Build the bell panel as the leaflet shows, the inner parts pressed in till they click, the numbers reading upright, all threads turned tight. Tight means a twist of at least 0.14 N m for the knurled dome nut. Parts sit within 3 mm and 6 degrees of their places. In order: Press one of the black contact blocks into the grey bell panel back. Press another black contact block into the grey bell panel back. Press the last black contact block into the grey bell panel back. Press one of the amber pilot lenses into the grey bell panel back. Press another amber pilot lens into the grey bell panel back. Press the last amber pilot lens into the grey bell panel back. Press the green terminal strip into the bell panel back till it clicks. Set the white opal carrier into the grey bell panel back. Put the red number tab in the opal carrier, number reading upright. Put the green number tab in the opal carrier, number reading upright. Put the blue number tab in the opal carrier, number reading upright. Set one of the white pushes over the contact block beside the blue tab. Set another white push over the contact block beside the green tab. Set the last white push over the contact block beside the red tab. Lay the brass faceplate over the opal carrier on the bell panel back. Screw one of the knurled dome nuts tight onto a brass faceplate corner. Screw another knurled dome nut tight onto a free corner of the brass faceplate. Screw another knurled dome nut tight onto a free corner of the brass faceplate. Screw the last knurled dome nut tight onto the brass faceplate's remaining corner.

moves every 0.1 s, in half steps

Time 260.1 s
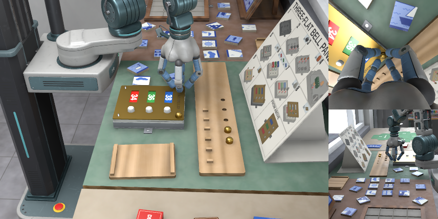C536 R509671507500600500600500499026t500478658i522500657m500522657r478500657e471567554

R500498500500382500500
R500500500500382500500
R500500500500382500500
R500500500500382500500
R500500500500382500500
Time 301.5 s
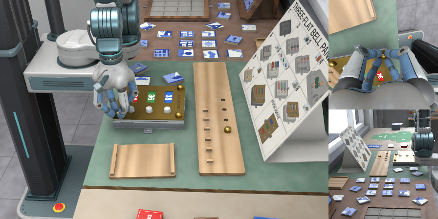C536 R464671475501600500441500581019t500481657i519500657m500520658r481500657e464567536

R500500500500386500500r497500500
R500500500500382500500t500498500i502500500
R500500500500380500500
R500500500500380500500
R500500500500382500500
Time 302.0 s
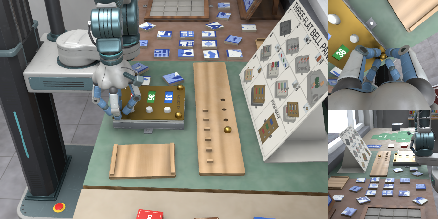C536 R464671475500600500401500484023t500479657i521500657m500521658r479500657e464566535

R500500500500382500500
R500500500500382498500
R498500500500380498500
R500500500500380500500
R500500500500382500500
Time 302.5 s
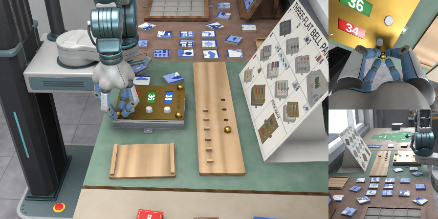C536 R464671475500600500469500405023t500479657i521500657m500521658r479500657e463566535

R500500500500382500500
R500500500500382500500e504500500
R500500500500380500500
R500498500500380500500
R500500500500382500500
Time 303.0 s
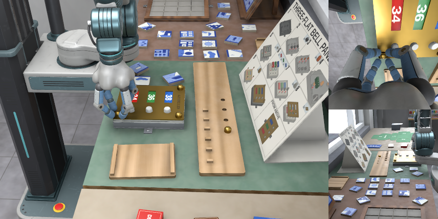C536 R464671475500600500571500430023t500479657i521500657m500521658r479500657e463566535

R500500500500382500500
R500500500500380500500
R500500500500382500500
R500500500498382500500
R500500500498380500500
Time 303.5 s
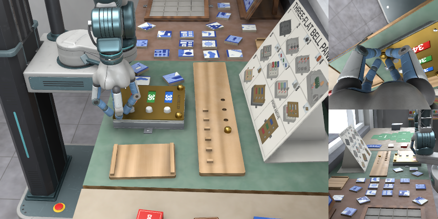C536 R464671475500600500595500532023t500479657i521500657m500521658r479500657e461566535

R500500500500380500500
R500500500500382500500
R500504500500382500500
R500506500500390500500
R500504500500430500500
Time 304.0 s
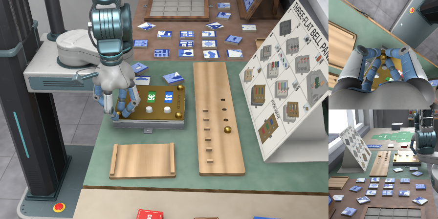C536 R464671475500600500521500598023t500479657i521500657m500521658r479500657e459566534

R500500500500474500500
Rm500501500
R500500500
Rt500505500i495500500m500494500r505500500
Rm500494500
R500502500i495500500
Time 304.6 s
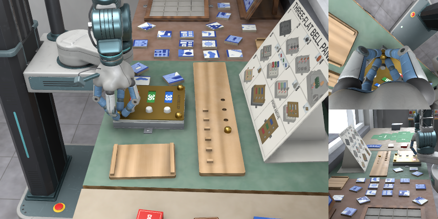C536 R464671475500600500516500599018t500482657i519500658m500519658r482500657e459566534

Rt500501500m500500499
Rt500515492i477500487m500476486r523500487
Rt500529480i458500467m500456465r542500467
R500502500500502500500t500537469i448500446m500446445r551500447
R500504500500512500500t500533473i451500450m500449448r548500451
R500510500500528500500t500527478i457500457m500455455r543500457
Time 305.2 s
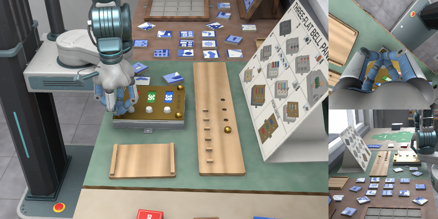C536 R464670475500600500520500598001t500491653i511500654m500511655r490500654e459566535

R500510500500562500500i457500456m500455454r543500456
R500510500500596500500t500528477i456500455m500454453r544500455
R500510500500612500500i456500454m500454452r544500454
R502512500500616500500
R502512500500616500500
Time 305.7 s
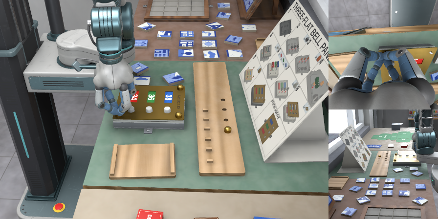C536 R464670475500600499585500552001t500491653i511500654m500511655r490500654e460566535

R502514498502616500500
R502514498502616500500
R502514498500616502500
R502514498500616502500
R502514498500616500500
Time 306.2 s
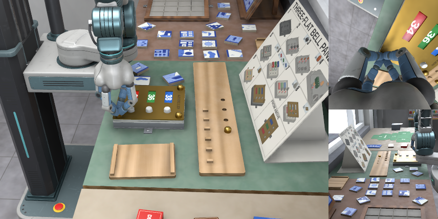C536 R464670475499600500587501451001t500491653i511500654m500511655r490500654e462566535

R502512498500616500500
R502512498500616500500
R500512498500614500500
R500512496500614500500
R500512496500616500500
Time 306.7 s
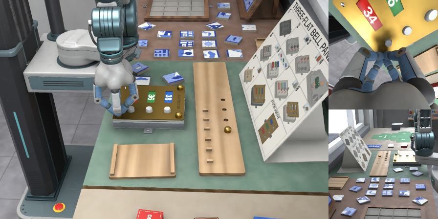C536 R464670475499600500501500400001t500491653i511500654m500511655r490500654e463566535

R500512496500616500500
R500512496500616500500
R500512498500616500500
R500512498500616500500
R498512498500616500500
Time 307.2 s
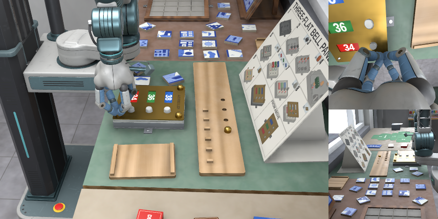C536 R464670475500600500413500450001t500491653i511500654m500511655r490500654e464566535

R498512498500616500500
R498512498500614500500
R498512498500598500500
R498512498500580500500
R498512498500570500500
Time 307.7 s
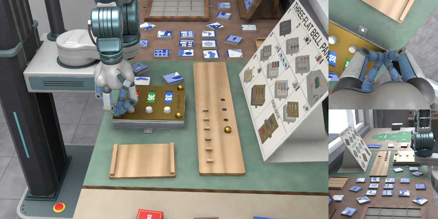C536 R464670475500600500408500539001t500491653i511500654m500511655r490500654e464567535

R498512498500568500500
R498512500500568500500
R498512500500566500500
R498512500500552500500
R500500498500490500500
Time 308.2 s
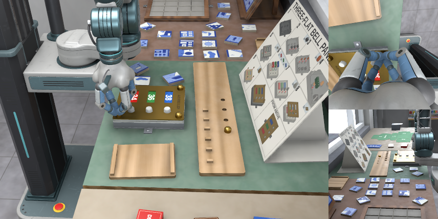C536 R464670475500600499441501581001t500491653i511500654m500511655r490500654e464567536

hold
hold
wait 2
Rm500454453r544500455
Rt500520485i465500469m500463468r535500469
Rt500502498i488500492m500487491r511500492
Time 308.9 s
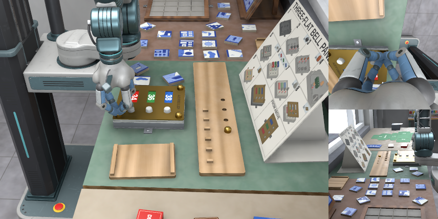C536 R464670475500600500433500574001t500491652i511500654m500511655r490500654e464567536

Rt500489504i509500502m500508502r491500502
Rt500487505i511500503m500512503r488500503
Rr489500504
R500498500m500509503
R500482502m500503501
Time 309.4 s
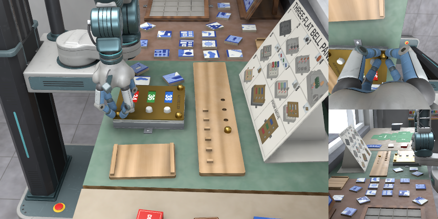C536 R464670475500600500432500574025t500478657i521500657m500522657r479500657e464567536

R500464502
R500456500
R500460498
R500476500
hold
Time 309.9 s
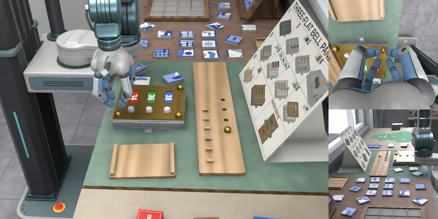C536 R464661475500600499432501574026t500478657i521500657m500523658r478500657e464566541

hold
hold
hold
B499500501
B493500511
B483500526
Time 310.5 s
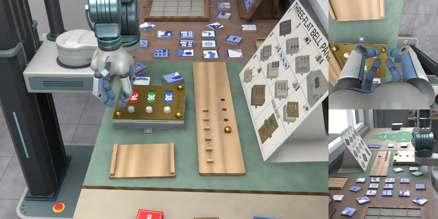C536 R464661475500600500432500573026t500478657i521500657m500523658r478500657e463566541

R498498502 B476499536
B479499531
R502500500 B490500514
R504502498500500502500
R502502498
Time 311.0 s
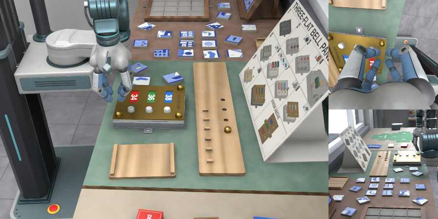C536 R463661481500600500426500567026t500478657i521500657m500523658r478500657e456566546

hold
hold
hold
hold
R508500498500488500500
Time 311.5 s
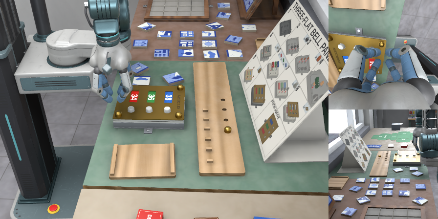C536 R462661480500600500426500567026t500478657i521500657m500523658r478500657e456566546

R518500496500470500500
R532500492500446500500
R544500488500422500500
R556500485500404500500
R562500485500394500500
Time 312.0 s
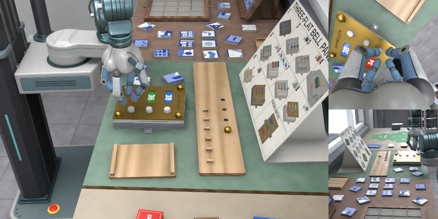C536 R472661478500600500401500516026t500478657i521500657m500523658r478500657e458566542

R564500485500390500500
R564500485500390500500
R564500485500390498500
R564500485500390498500
R564500485500390500500
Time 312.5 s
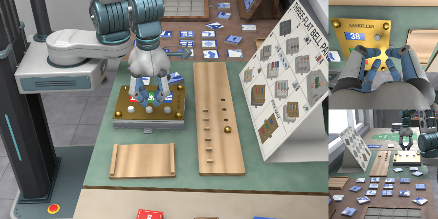C536 R489661474500600500435499424026t500478657i521500657m500523658r478500657e462568535

R564502485500390500500
R564504485500388500500
R562506483502388498500
R564510485502390498500
R564512485500390498500
